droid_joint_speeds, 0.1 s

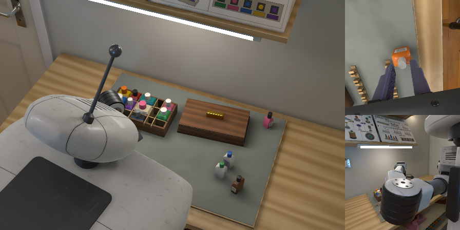R joints -110 96 78 141 77 93 46, 474 187 96, 0 0 -100, -98 -21 0, 26. Torso joints 620. Base. Camera -230 -414 1303, 58 33 -75, 51 -86 1

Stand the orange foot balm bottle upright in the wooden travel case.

[0.00, -0.06, 0.18, 0.04, 0.18, -0.07, -0.01, 0.76, 0.000, 0.000, 0.000, 0.00]
